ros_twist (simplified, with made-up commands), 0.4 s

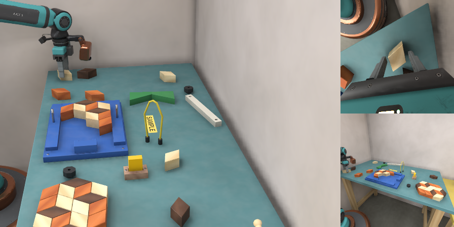R 467 147 32, 0 1 -100, 46 89 0, 59. Base. Camera 111 -1746 757, 37 82 -44, 91 -41 0

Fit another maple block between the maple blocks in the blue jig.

twist: {linear: {x: 0.000, y: 0.002, z: 0.001}, angular: {x: 0.00, y: 0.00, z: 0.00}}
gripper: {position: 0.030}
cmd_vel: {linear: {x: 0.000, y: 0.000}, angular: {z: 0.000}}
